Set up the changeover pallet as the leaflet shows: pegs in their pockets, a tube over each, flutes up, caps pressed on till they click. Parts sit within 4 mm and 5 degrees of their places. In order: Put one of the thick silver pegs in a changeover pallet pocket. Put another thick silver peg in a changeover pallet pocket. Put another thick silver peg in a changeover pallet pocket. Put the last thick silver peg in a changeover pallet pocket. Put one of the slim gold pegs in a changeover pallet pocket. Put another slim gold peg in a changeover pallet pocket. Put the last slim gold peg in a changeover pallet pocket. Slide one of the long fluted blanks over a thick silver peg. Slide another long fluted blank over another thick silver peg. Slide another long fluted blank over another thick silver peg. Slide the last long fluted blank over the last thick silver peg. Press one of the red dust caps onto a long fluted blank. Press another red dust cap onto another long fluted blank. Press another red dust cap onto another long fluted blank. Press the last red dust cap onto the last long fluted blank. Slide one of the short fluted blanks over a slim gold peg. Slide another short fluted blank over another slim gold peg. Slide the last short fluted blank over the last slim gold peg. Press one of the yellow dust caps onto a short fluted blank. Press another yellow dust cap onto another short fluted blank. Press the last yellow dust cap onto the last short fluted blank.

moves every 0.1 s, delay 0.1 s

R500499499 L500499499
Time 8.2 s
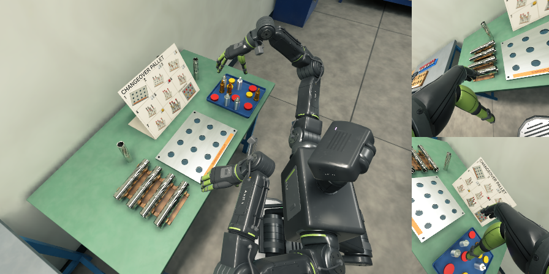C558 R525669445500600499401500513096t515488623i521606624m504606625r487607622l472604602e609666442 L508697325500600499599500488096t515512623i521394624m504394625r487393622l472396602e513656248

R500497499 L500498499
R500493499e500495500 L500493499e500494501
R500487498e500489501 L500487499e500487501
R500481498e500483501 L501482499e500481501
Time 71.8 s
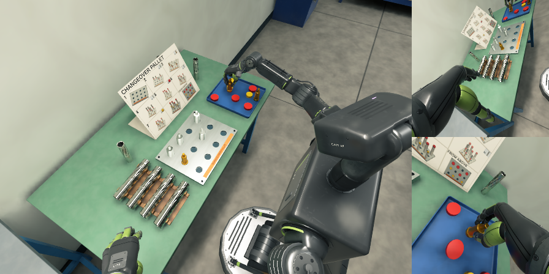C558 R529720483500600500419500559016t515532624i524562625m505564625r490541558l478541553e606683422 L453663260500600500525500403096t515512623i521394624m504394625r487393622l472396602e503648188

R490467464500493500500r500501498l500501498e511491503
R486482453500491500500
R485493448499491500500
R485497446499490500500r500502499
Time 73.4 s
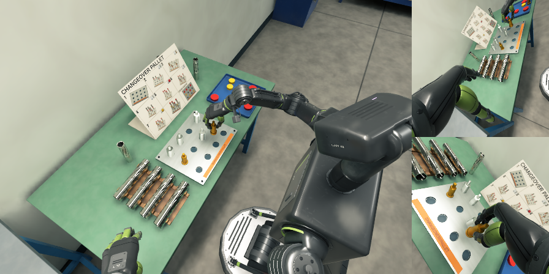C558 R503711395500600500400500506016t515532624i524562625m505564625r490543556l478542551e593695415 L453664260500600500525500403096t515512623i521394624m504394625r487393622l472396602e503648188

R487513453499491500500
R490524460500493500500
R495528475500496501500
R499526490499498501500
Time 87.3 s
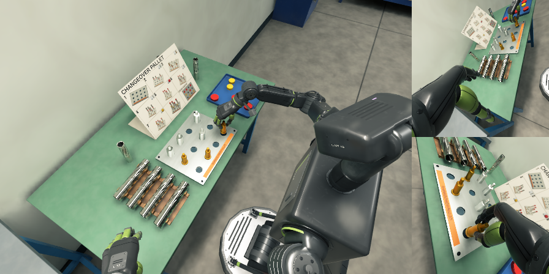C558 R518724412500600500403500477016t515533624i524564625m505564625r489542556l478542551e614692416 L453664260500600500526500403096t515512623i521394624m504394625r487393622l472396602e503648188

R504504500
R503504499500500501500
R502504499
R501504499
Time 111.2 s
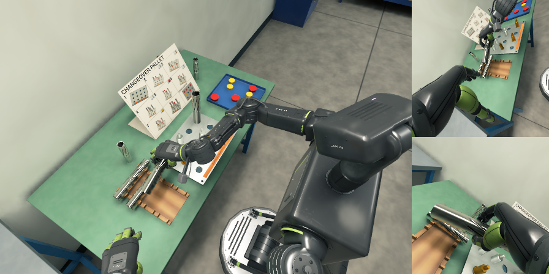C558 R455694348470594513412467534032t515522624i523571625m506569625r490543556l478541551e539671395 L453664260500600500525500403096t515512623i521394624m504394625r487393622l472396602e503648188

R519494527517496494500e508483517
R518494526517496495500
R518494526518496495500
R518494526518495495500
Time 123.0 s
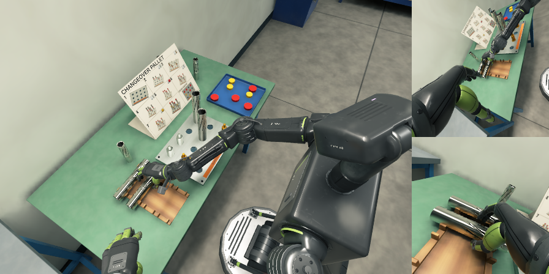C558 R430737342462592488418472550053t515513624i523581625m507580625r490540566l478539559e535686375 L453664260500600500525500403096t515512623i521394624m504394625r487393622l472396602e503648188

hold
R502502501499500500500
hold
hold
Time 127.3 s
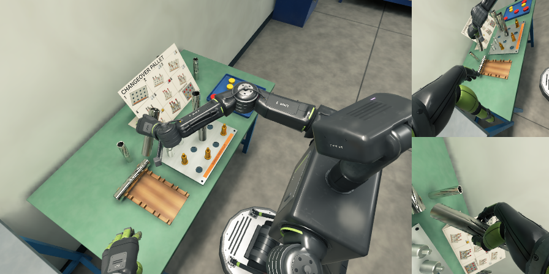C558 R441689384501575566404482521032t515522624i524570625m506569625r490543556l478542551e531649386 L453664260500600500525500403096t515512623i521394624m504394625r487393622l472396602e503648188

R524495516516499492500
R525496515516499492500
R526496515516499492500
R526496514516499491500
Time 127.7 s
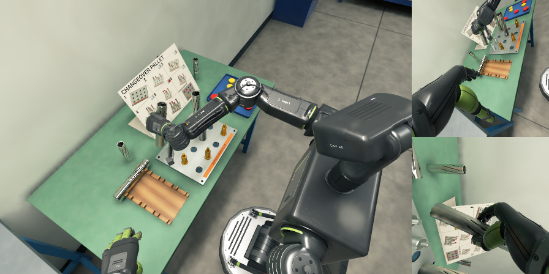C558 R451688391507556583402490515032t516522624i524570625m506569625r490543556l478542551e534646391 L453664260500600500526500403096t515512623i521394624m504394625r487393622l472396602e503648188

R527496515516499491500e506491508
R526498514515499492500e505493507
R520504511512499494500e503497504
R514509507508499496500e501503502
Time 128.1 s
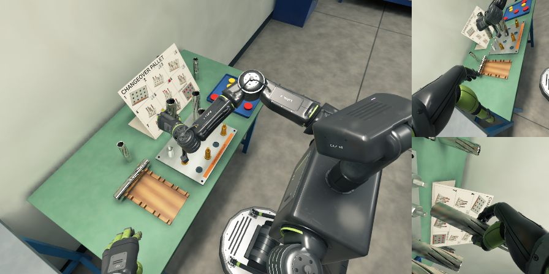C558 R461688398511535593401498512032t516523624i524570625m506569625r490543556l478542551e536644395 L453663260500600500525500403096t515512623i521394624m504394625r487393622l472396602e503648188

R508507504504500498500
hold
hold
hold
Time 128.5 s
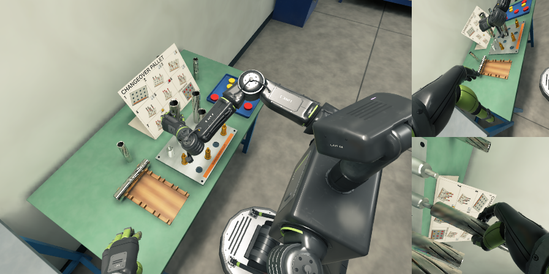C558 R463690399511532594401500512032t516523624i524570625m506568625r490543556l478542551e537645395 L453664260500600500525500403096t515512623i521394624m504394625r487393622l472396602e503648188

hold
hold
hold
R502498499
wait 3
R500504501500500498500
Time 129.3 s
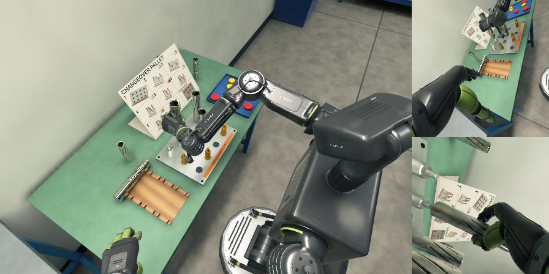C558 R463690398511532594401500512032t516523624i524570625m506568625r490543556l478542551e537645395 L453664260500600500525500403096t515512623i521394624m504394625r487393622l472396602e503648188

R499510501500500497500
R500512501500500498500
R501510500t501534487m499486494
R502505500
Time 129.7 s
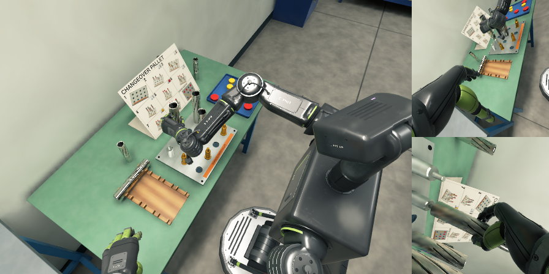C558 R462694399513531594401503512032t516523624i524570625m506568625r490543556l478542551e536648394 L453664260500600500525500403096t515512623i521394624m504394625r487393622l472396602e503648188

hold
hold
R502498500
hold
R502500500
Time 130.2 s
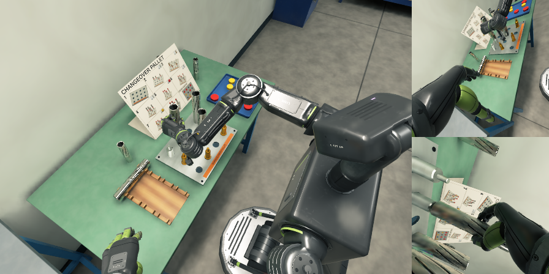C558 R462696399512531594401503512032t516523624i524571625m506568625r490543556l478542551e536648394 L453664260500600500525500403096t515512623i521394624m504394625r487393622l472396602e503648188

R502502500500500499500
R502503500
R502503500
R502503500t500534488
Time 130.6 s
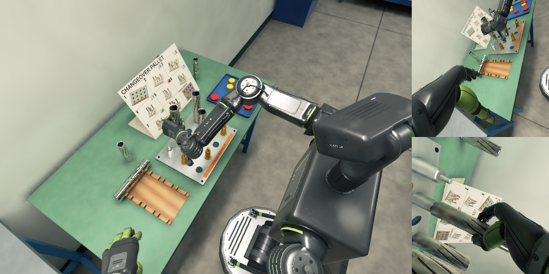C558 R463697399513531594401504512032t516523624i524571625m506568625r490543556l478542551e535650394 L453664260500600500526500403096t515512623i521394624m504394625r487393622l472396602e503648188

R502503499
hold
hold
hold
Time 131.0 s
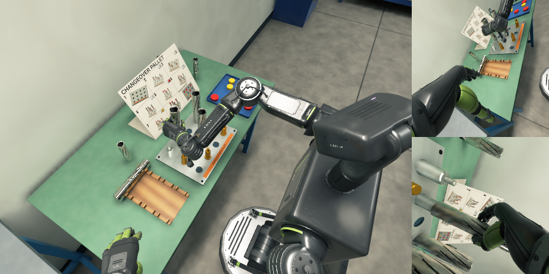C558 R463699398513531594401504512032t516523624i524571625m506568625r490543556l478542551e535651394 L453664260500600500525500403096t515512623i521394624m504394625r487393622l472396602e503648188

R501506501
R502515501
R502520500e496512494
R502519500e497510494
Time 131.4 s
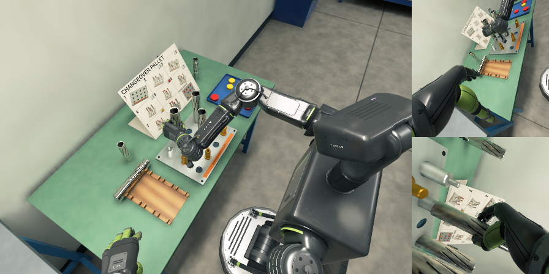C558 R463704399513531594401504512032t516523624i524571625m506568625r490543556l478542551e535654393 L453664260500600500526500403096t515512623i521394624m504394625r487393622l472396602e503649188

R502514499t499534487i498481494
R501508500
R502508500
R502505500
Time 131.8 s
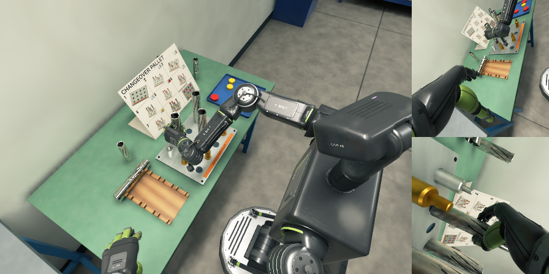C558 R462710399513531594401504512031t515523624i524570625m506568625r490543556l478542551e534657391 L453664260500600500525500403096t515512623i521394624m504394625r487393622l472396602e503648188

hold
hold
hold
hold
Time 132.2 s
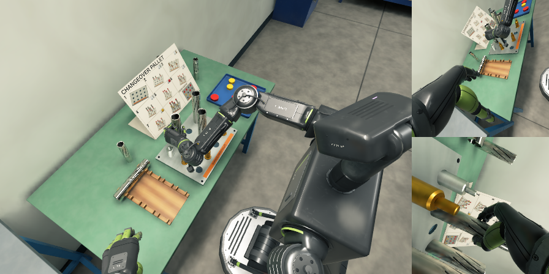C558 R463711399513531594401503512031t514523624i523570625m506568625r490543556l478542551e534658391 L453664260500600500525500403096t515512623i521394624m504394625r487393622l472396602e503648188

Rt500518496i499491498m500493498
Rt501500500i500500501m500499500
Rt500498500i500502500m500502500
Rt500496500i500504500m500504500
Rt500491500i500510500m500511500r500499502l500499501
Rt501491500i500509500r500498504l501498505
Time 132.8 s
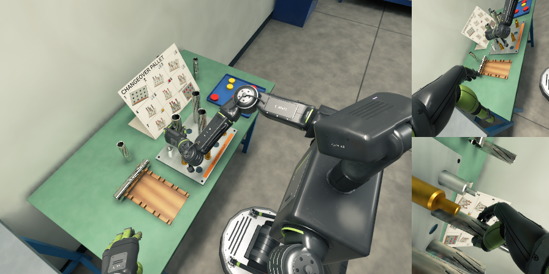C558 R463712399513531594401504512039t514518624i523574625m506572625r490543556l478542551e534658391 L453664260500600500525500403096t515512623i521394624m504394625r487393622l472396602e503648188

Rt501494500i500505500l500499504
Rt501499500r500497504l501498504
Rt500501500m501501500r500498504l500499504 Li501500500r500511501l500502501
Rt500502500l501499504 Li502500500m501500500r500542494l502524507
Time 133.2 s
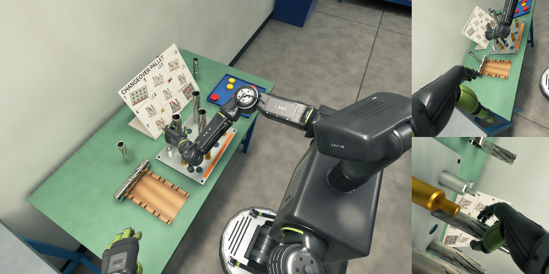C558 R463712398513531594401504512054t515512624i523581626m506580625r490540561l478539556e534658391 L453664260500600500525500403096t515512623i521394624m504394625r487393622l472396602e503648188

Rr500500503l500501503 Li502500500m502500500r502564467l506554496
Rr500500503l500500502 Lr503552448l507561468
Rl500500501 Lr502524456l504538454
Rr500501502 Ll502512463
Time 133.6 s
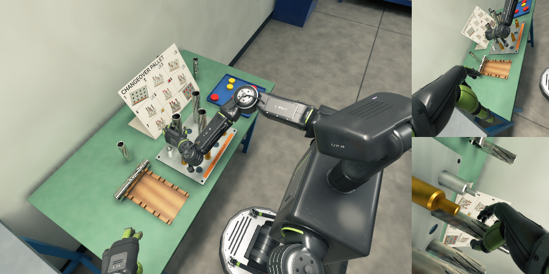C558 R463712399513531594401504512052t515513624i523581626m507580625r490539565l478539559e534658391 L453664260500600500526500403096t515512623i523394624m506394625r490460581l478458587e503648188

Lr500500495l500500483
Rr499501502 Lr500499495l501500494
R501492501 L499501506499499501500t500490501i501514501m500511500
R501478501 L494505517498496502500t500488501i501515501m500512500
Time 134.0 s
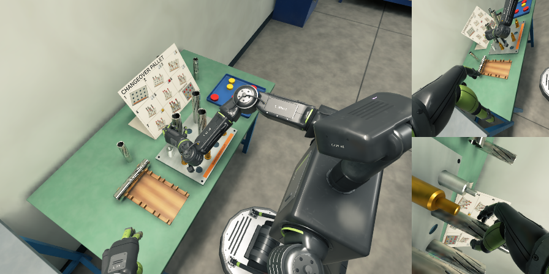C558 R463711399513531594401504512052t515513624i523581626m507580625r490540567l478539560e534657391 L453664260500600500526500403096t515512623i523395624m506394625r490460568l479461560e503647188

R501464501r500501500 L490511528497493504500t500487501i500513500m500512500
R501453501e503471505 L486518538497491505500t500488500i500511500m500512500
R504447502499500500500e506467508 L483523543496490506500t500487500i500510500m500512500
R508444503498500500500e511465511 L482525544496489507500t500489500i500505500m500511500
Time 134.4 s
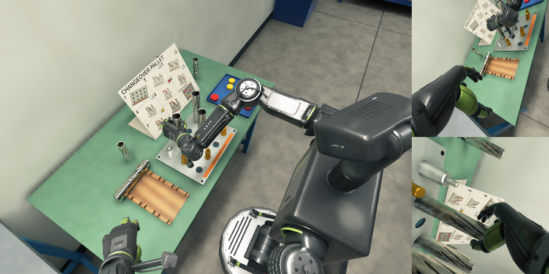C558 R463695399512531594401504512052t515513624i523581626m507580625r490541567l478539560e536646395 L447670273495600495536497407068t515495624i524414625m506411625r490460566l479461559e493647196

R517449507494501501500r500499499e518468518 L482524544496489507500t500495500i500504500m500505500
R531461512488501502500e530474529 L483525544496489507500
R542472516484500502500 L483525545496489507500t501488499i499508500m500506499r500500498l500499499
R547483519482500502500 L483525545496489507500t500497500i500502500m500502500r500500499l500499500
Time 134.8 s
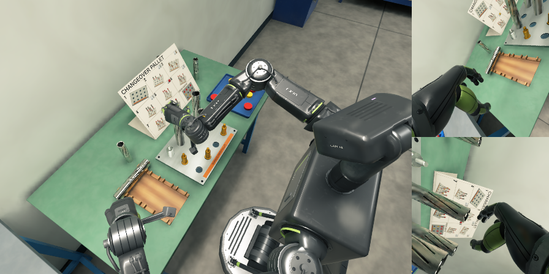C558 R472676402512543589401503511052t515513624i523581626m507581625r490540566l478539560e549634407 L438682291487598486551495414053t515488624i524420626m506418625r490460566l479461559e480648210

R548488519481501502500 L482525545496489507500t500501500i500499500r500500501l500500501
R547490519481501502500 L481526544495489507500m500498500r500500501
R547491519481501502500 L481526544495488507500e479506554
R547491519480501502500 L481526544496488507500e483504557
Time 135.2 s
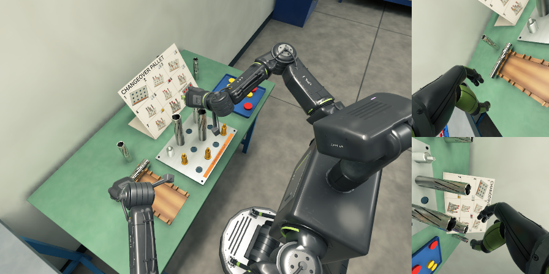C558 R492672410509566574401503510052t515513624i523581626m507581625r490540566l478539560e574634422 L429693310481595476565494424051t515486624i524420626m506420625r490460566l479461560e470650232

R547491519480501502500 L481526544496489507500
R546492518481501502500 L481525543496489507500
R546491519481501502500 L481526543496489507500
R546491519481501502500 L481528542495489506500
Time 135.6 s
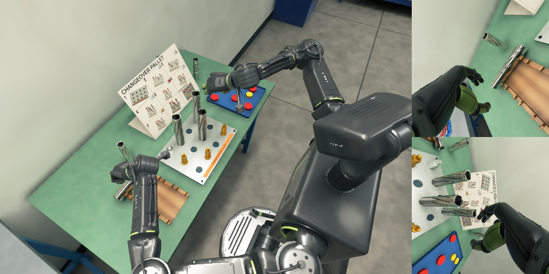C558 R512669417507585552400502510052t515513624i523581626m507581625r490540566l478539560e602638428 L420705329477591467577497437052t515487624i524420626m506420625r490460566l479461560e467654258

R546491519481501502500 L483532537496490506500
R546491519481500502500 L486540530497492505500
R546491519481500502500 L490542519498495504500
R547492518481501502500 L495535509
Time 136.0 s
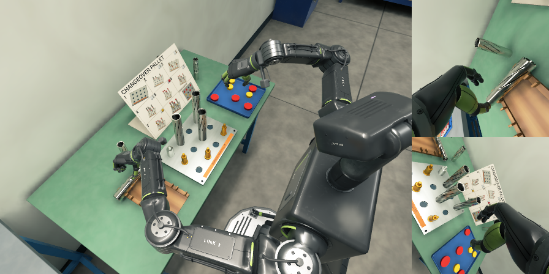C558 R532666425503597525400501509052t515513624i523581626m507581625r490540566l478539560e627645424 L413720345476587458585498447052t515487624i524420626m506420625r490460566l479461560e472664282

R543492516483501502500 L497524501500499501500
R534493512486500502500 L499511498
R523496508490500501500 L500502498
R510498503
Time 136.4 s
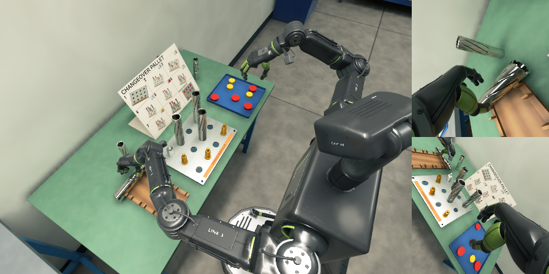C558 R549664431500600502400500509052t515513624i523581626m507581625r490540566l478539560e640649419 L412729346475587457586499449052t515487624i524420626m506420625r490460566l479461560e474667285

R502498500
hold
hold
hold
